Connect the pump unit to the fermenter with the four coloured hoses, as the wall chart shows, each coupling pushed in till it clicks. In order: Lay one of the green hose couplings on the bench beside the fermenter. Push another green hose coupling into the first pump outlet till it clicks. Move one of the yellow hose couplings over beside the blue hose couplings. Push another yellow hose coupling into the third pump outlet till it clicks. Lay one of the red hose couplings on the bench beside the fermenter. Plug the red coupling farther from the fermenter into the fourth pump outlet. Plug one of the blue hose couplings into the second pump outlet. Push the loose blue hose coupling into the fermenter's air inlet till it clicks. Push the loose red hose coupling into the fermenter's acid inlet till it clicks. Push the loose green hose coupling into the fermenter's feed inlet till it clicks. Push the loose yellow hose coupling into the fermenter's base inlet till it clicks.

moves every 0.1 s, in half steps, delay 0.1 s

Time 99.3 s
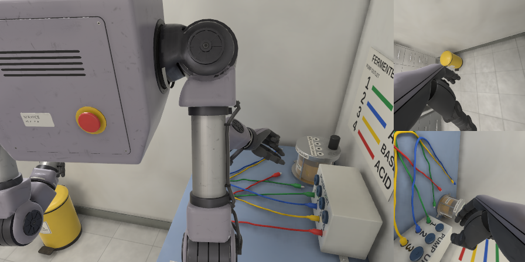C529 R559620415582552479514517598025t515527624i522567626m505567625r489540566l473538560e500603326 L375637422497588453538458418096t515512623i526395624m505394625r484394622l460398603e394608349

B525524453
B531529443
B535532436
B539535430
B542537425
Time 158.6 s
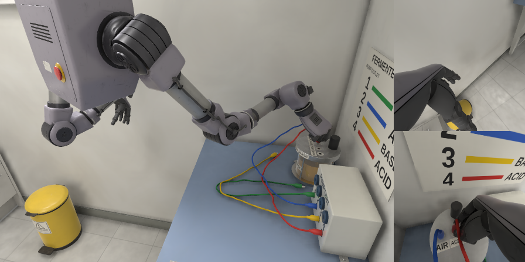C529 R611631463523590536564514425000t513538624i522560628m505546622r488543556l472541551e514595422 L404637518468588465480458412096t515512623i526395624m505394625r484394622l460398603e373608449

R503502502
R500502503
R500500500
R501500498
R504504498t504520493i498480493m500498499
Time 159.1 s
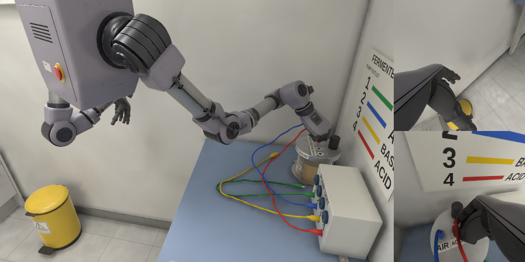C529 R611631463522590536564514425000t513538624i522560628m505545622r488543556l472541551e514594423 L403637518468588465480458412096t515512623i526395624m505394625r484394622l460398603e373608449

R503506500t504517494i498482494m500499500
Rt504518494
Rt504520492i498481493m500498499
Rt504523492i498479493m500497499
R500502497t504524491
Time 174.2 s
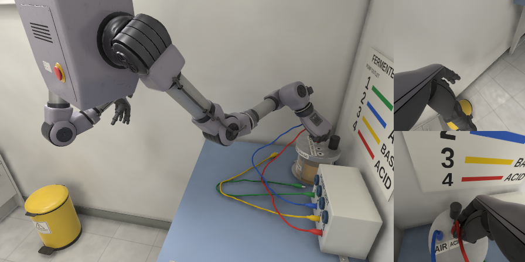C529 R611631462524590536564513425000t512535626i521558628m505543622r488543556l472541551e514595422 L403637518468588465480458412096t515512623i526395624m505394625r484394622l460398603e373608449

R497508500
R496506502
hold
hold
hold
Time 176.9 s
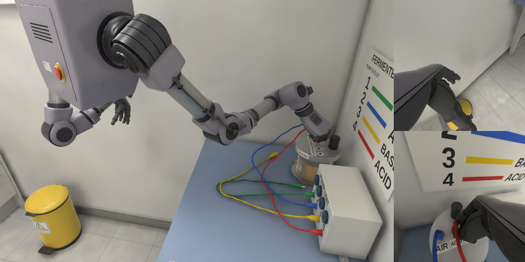C529 R611632463523590536564513425000t512535626i521558628m505543622r488543556l472541551e514595423 L403637518468588465480458412096t515512623i526395624m505394625r484394622l460398603e373608449

R500506500
R501504498
R500506497
hold
R498508499
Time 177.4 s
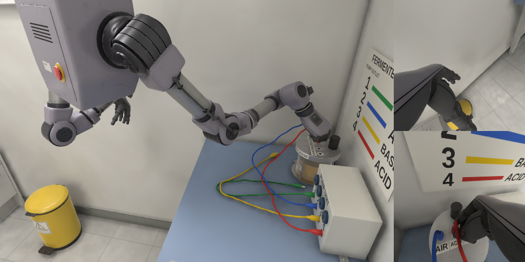C529 R611632463523590536564513425000t512535626i521558628m505543622r488543556l472541551e514595422 L403637518468588465480458412096t515512623i526395624m505394625r484394622l460398603e373608449

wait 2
R501506498
R500506497
R497506498
hold
R498508499
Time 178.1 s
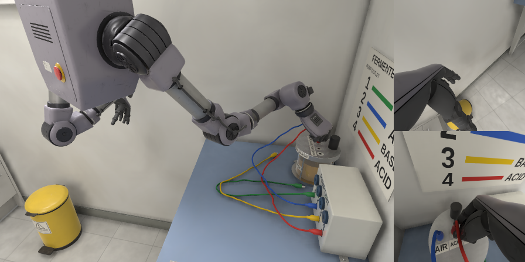C529 R611632462523590536564513425000t512535626i521558628m505543622r488543556l472541551e514595422 L403637518468588465480458412096t515512623i526395624m505394625r484394622l460398603e373608449

hold
hold
R500506497
hold
R497506498
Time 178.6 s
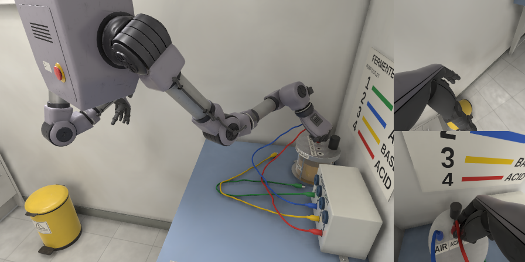C529 R611632462523590536564513425000t512535626i521558628m505543622r488543556l472541551e514595422 L403637518468588465480458412096t515512623i526395624m505394625r484394622l460398603e373608449

hold
R498508499
hold
hold
R500506497
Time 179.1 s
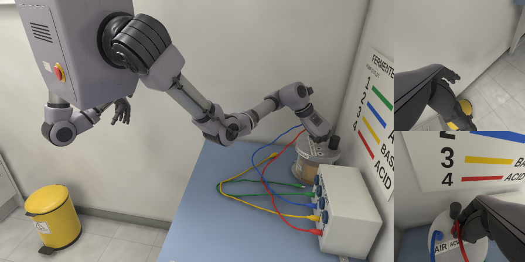C529 R611632462524590536564513425000t512535626i521558628m505543622r488543556l472541551e514595422 L403637518468588465480458412096t515512623i526395624m505394625r484394622l460398603e373608449

R497506498
hold
R498508499
hold
hold
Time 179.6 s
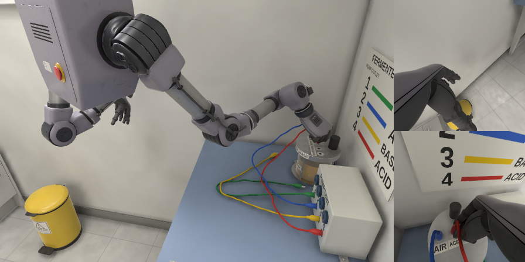C529 R611632462524590536564513425000t512535626i521558628m505543622r488543556l472541551e514595422 L403637518468588465480458412096t515512623i526395624m505394625r484394622l460398603e373608449

hold
R497506498
hold
hold
R498508499
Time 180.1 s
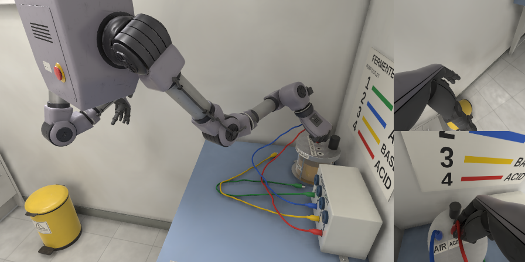C529 R611632462523590536564513425000t512535626i521558628m505543622r488543556l472541551e513595421 L403637518468588465480458412096t515512623i526395624m505394625r484394622l460398603e373608449

hold
hold
R496506502
hold
hold
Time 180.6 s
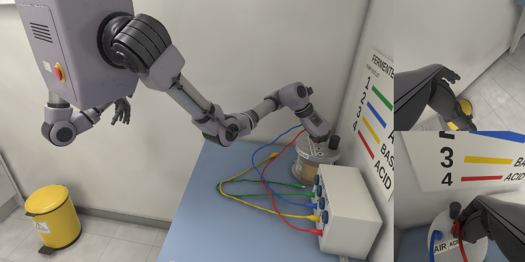C529 R611632462524590536564513425000t512535626i521558628m505543622r488543556l472541551e513595422 L404637518468588465480458412096t515512623i526395624m505394625r484394622l460398603e373608449

R498508499
hold
R498510499
R496508499
R496506502
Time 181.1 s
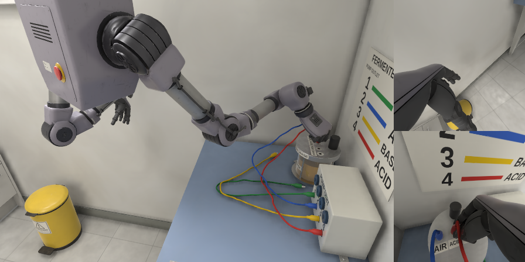C529 R611632462524590536564513425000t512535626i521558628m505543622r488543556l472541551e513595422 L404637518468588465480458412096t515512623i526395624m505394625r484394622l460398603e373608449

hold
R499508502
hold
R497510500
hold
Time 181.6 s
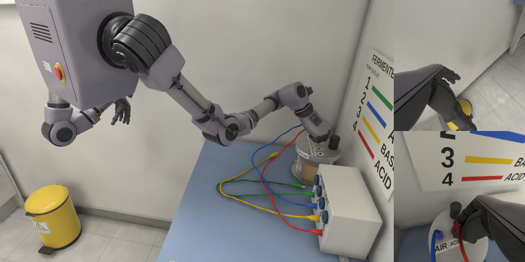C529 R611632462524590536564513425000t512535626i521558628m505543622r488543556l472541551e513595422 L404637518468588465480458412096t515512623i526395624m505394625r484394622l460398603e373608449

R494508501
R496506502
hold
R498508503
hold
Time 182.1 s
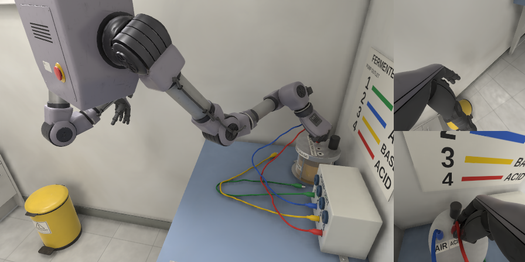C529 R611632463524590536564513425000t512535626i521558628m505543622r488543556l472541551e513595422 L404637518468588465480458412096t515512623i526395624m505394625r484394622l460398603e373608449

R497510500
hold
R496506505
hold
R496506505
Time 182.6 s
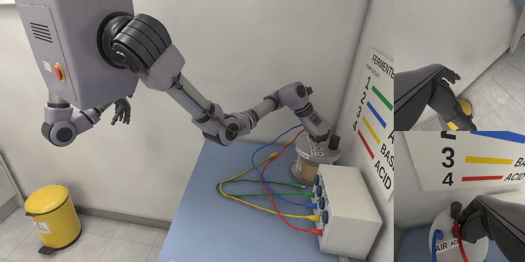C529 R611632463524590536564513425000t512535626i521558628m505543622r488543556l472541551e513595422 L404637518468588465480458412096t515512623i526395624m505394625r484394622l460398603e373608449

R499504504
R501504506
hold
R502502504
hold
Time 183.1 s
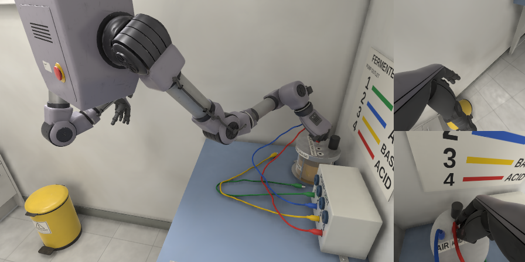C529 R611631463524591535564513424000t512535626i521558628m505543622r488543556l472541551e514594423 L403637518468588465480458412096t515512623i526395624m505394625r484394622l460398603e373608449

R502502501
R503500500
R504502501
R503504502
R502506501
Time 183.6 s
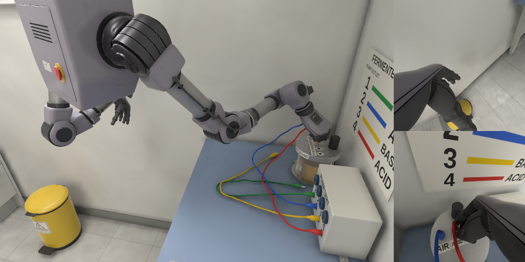C529 R612631463523591535564513425000t512535626i521558628m505543622r488543556l472541551e514594423 L403637518468588465480458412096t515512623i526395624m505394625r484394622l460398603e373608449

hold
R501508498
R498508499
R498510499
hold
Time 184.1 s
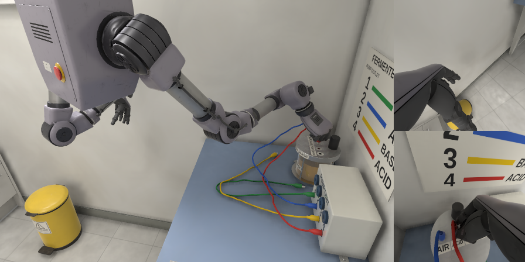C529 R612631463523591536564513425000t512535626i521558628m505543622r488543556l472541551e514594423 L403637518468588465480458412096t515512623i526395624m505394625r484394622l460398603e373608449

R498508499
R501504498
R501504498
R498506499
hold
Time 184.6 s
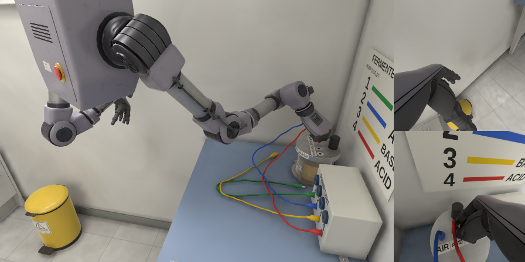C529 R612632463523591536564513425000t512535626i521558628m505543622r488543556l472541551e514594423 L403637518468588465480458412096t515512623i526395624m505394625r484394622l460398603e373608449

R498508499
hold
R500508500
R502506497
R502504497
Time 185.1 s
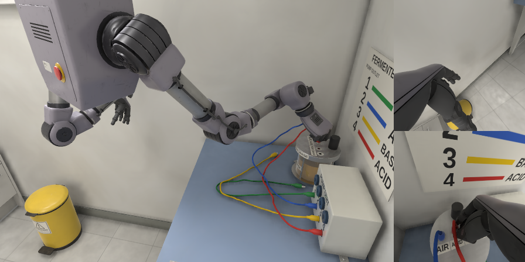C529 R612632463523590536564513425000t512535626i521558628m505543622r488543556l472541551e514594423 L403637518468588465480458412096t515512623i526395624m505394625r484394622l460398603e373608449

R504502495
R502502497
R498502499
R498504499t504528489
R500506500
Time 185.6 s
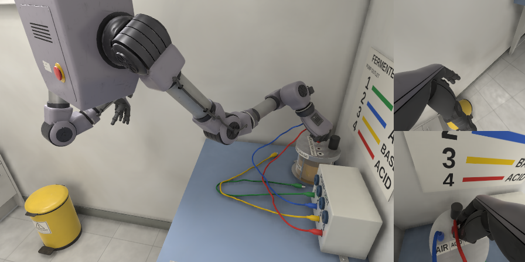C529 R612631463523591536564513425000t512535626i521558628m505543622r488543556l472541551e514594423 L403637518468588465480458412096t515512623i526395624m505394625r484394622l460398603e373608449

hold
hold
R501506496
R502504494
hold
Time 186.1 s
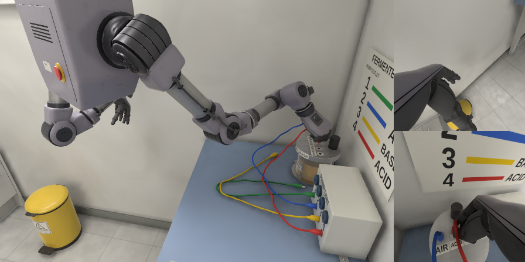C529 R612632462523590536564513425000t512535626i521558628m505543622r488543556l472541551e514594422 L403637518468588465480458412096t515512623i526395624m505394625r484394622l460398603e373608449

R502500494
R501500496
R500504497
R500506500
hold
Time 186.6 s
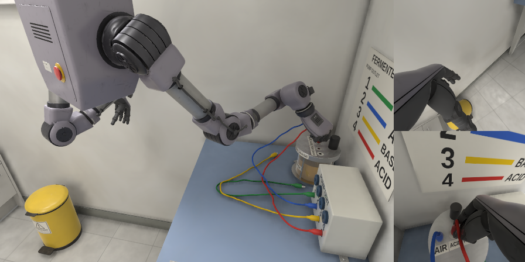C529 R612631462523590536564513425000t512535626i521558628m505543622r488543556l472541551e514595422 L403637518468588465480458412096t515512623i526395624m505394625r484394622l460398603e373608449

R500508497
R500506497
R499504494
R500504497
R501504498
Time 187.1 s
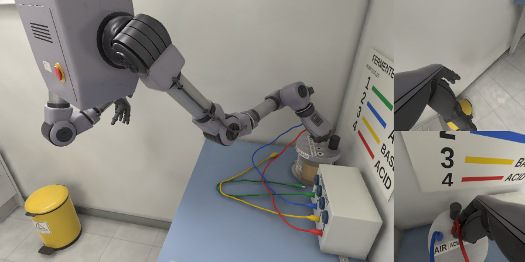C529 R612632462523590536564513425000t512535625i521558628m505543622r488543556l472541551e514595422 L403637518468588465480458412096t515512623i526395624m505394625r484394622l460398603e373608449

hold
hold
R501496498499494502500
R501492498498488503500
R504486498495480504500
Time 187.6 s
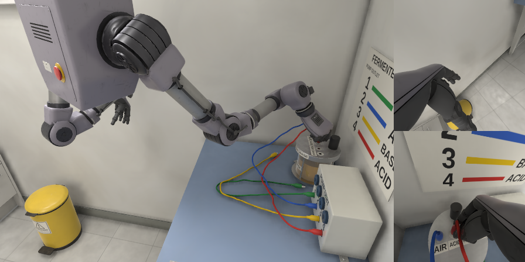C529 R612631462521591536567514427000t512535625i521558628m505543622r488543556l472541551e514595421 L403637518468588465480458412096t515512623i526395624m505394625r484394622l460398603e373608449

R504480498492470507500t505522493i499482494m500499499
R503476500492464507500
R499476502494464508500
R490480500494462508500
R484486501494462505500
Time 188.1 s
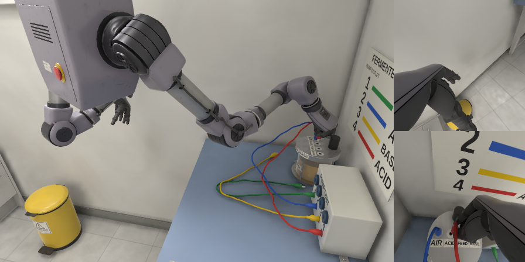C529 R611626462505594534584515448001t512535626i521558628m505544622r488543556l472541551e517594418 L403637518468588465480458412096t515512623i526395624m505394625r484394622l460398603e373608449

R480494500495462504500
R477500501495462504500
R477502501493462502500
R477504501494462501500
R477506501496462499500
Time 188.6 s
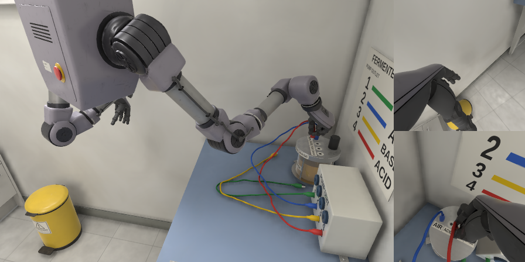C529 R605625462491596528597515480001t512535626i521558628m505544622r488543556l472541551e517596412 L403637518468588465480458412096t515512623i526395624m505394625r484394622l460398603e373608449

R478508499496462499500
R477508501497460498500
R477508501498460496500
R476510500496462495500
R476510502496464495500
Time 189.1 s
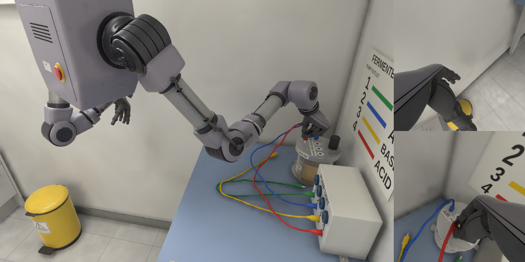C529 R598627461485597519598512517001t512535626i521558628m505543622r488543556l472541551e515598405 L403637518468588465480458412096t515512623i526395624m505394625r484394622l460398603e373608449

R476510502498462493500
R476510500499462492500
R477512498500464490500
R476512500499464487500
R476512500499464487500
